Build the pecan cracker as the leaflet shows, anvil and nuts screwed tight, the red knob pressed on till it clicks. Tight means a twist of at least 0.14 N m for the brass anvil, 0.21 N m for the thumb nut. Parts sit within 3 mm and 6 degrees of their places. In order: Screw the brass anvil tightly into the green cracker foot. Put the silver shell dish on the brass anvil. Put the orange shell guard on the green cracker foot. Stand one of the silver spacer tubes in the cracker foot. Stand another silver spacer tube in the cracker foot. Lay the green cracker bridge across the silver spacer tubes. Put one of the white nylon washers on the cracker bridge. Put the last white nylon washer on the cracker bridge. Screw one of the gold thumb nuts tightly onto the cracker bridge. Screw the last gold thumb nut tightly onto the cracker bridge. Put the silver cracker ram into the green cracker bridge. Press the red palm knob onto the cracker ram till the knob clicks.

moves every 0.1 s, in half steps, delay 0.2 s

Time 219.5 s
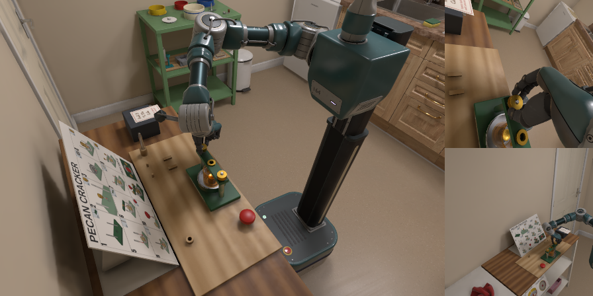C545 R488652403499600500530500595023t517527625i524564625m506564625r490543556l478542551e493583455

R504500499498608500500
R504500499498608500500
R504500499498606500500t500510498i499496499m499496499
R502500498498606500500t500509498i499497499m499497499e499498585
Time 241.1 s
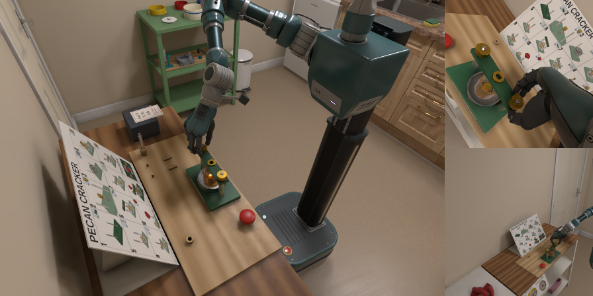C545 R489653404499600501451501413034t515522624i524572625m506571625r490540566l479539559e498568499

Re499510504
hold
hold
Rt500504500i500496500m500496500
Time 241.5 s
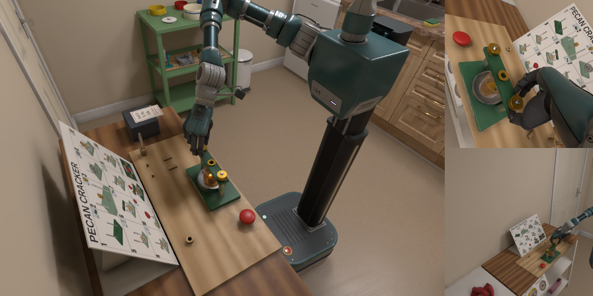C545 R489653403500600500466500406034t515522624i524572625m506571625r490540566l479539559e499569501

R502500498500502500500t500505500i500495500m500495500e497514504
Rt500505500i500495500e497522508
Rt500501500i500495500m500495500
Rt500499500i500495500m500495500
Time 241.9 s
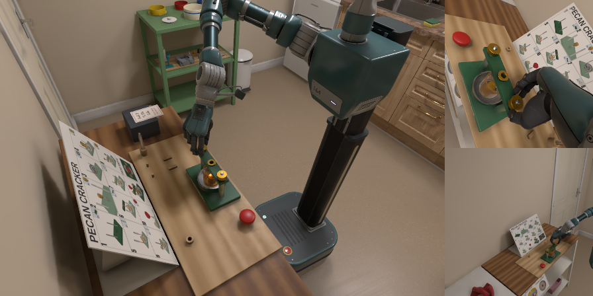C545 R489653403500600500465500406029t515525624i524569625m506568625r490540566l479539559e498570502

R502500498500502500500i500495500m499500500
Rt500505499i500499499m500499499
R504500501500506500500t501511498i500499499m500498499r500500498l500500498e499512506
R506500501502534500500i499498499m500496499r500500497l501500497e491538504
